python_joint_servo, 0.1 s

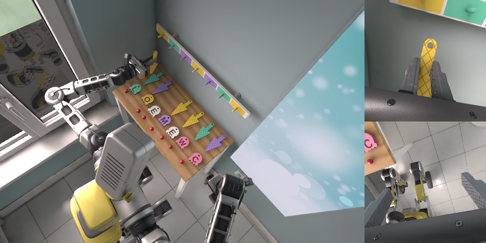R joints -11 141 47 94 144 -105 39, 330 -233 286, 0 0 -100, 0 -100 0, 110. L joints 70 108 -61 121 31 -24 69, 472 485 222, 99 14 -6, 14 -99 1, 18. Torso joints 157. Base. Camera 98 -226 1178, 29 32 -90, 84 -54 8
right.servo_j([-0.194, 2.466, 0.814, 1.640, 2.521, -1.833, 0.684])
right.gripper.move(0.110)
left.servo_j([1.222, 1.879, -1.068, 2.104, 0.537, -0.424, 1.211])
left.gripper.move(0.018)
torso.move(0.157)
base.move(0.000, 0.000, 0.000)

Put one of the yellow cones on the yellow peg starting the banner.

left.servo_j([1.499, 1.831, -1.303, 2.006, 0.152, -0.311, 1.471])
left.gripper.move(0.000)
